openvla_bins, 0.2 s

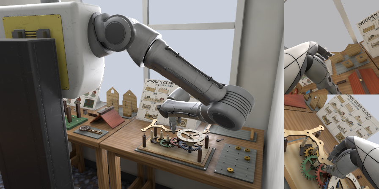R 159 180 1116, 4 95 30, 7 -30 95, 9, tips 17 38 134, 25 64 135, 7 64 135, -11 47 60. L -280 -168 1397, 2 96 29, -33 28 -90, 104, tips 9 10 133, 25 -112 135, 6 -113 135, -11 -113 131. Base. Camera 607, -2 -96 -29

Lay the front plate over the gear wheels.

129 130 129 129 129 126 0 128 128 128 128 128 128 128 128 128 128 128 128 128 128 128 128 128 128 255 128 128 128 128 128 128 128 128 128 128 128 128 128 128 128
